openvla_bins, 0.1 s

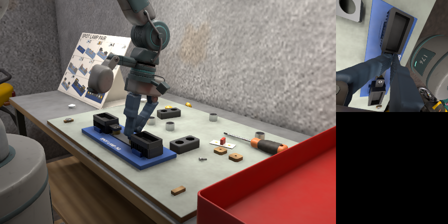R -96 51 815, -21 97 13, -74 -7 -67, 1. Base. Camera 362, 0 -95 -30

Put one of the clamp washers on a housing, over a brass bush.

128 128 128 128 128 128 45 128 128 128
